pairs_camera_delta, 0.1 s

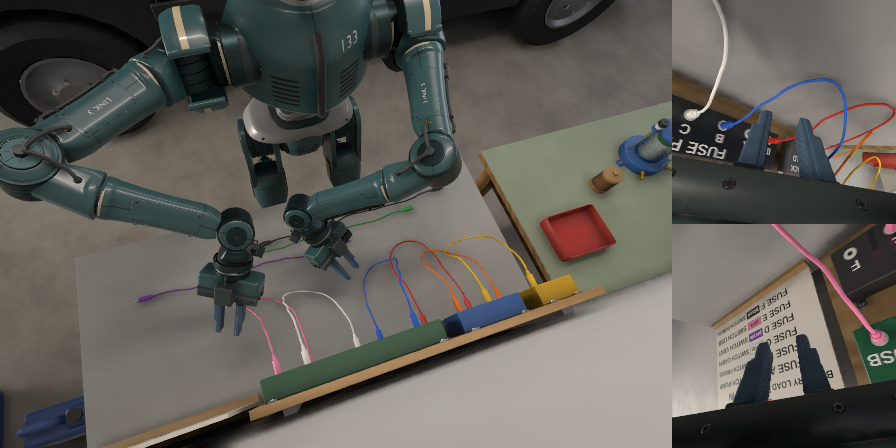R -208 199 712, -16 91 37, 98 19 -3, 25. L 34 112 901, 54 67 51, 57 -74 35, 25. Base. Camera 1760, 5 -39 -92

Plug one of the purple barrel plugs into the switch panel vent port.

R: position x=-41 y=-1 z=+16 rotation rx=-0.6 ry=+4.0 rz=+9.4 | L: position x=+7 y=-17 z=+12 rotation rx=+0.5 ry=-3.3 rz=-7.9 | base forward=+0 left=+0 turn_left=+0.0
